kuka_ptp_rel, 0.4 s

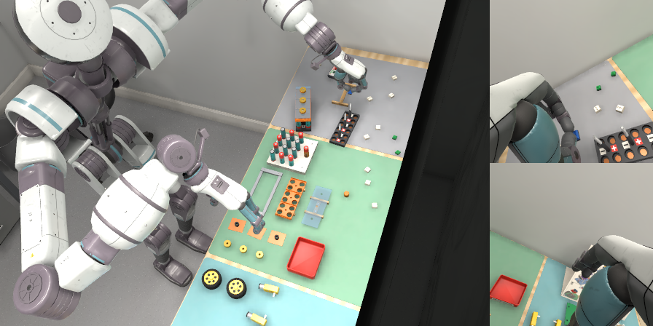R joints 100 48 -66 126 -120 97 -110, 628 -121 408, 0 0 -100, 100 0 0, 119, tips 21 -14 152, 30 130 154, 6 130 155. L joints 56 90 -57 106 55 -44 50, 608 616 144, 0 0 -100, -96 -29 0, 0, tips 24 -48 133, 28 -68 135, 9 -55 84. Torso joints 514. Base. Camera 1128 -562 1558, -40 42 -82, 83 54 -14

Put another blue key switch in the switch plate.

L: PTP_REL {A1 -2.61, A2 7.09, A3 -3.26, A4 -5.36, A5 15.45, A6 12.05, A7 -17.63}
L: SET_index({index_x 0.1, index_y 1.0, index_z 0.0})
L: SET_middle({middle_x 0.0, middle_y -1.1, middle_z -3.3})
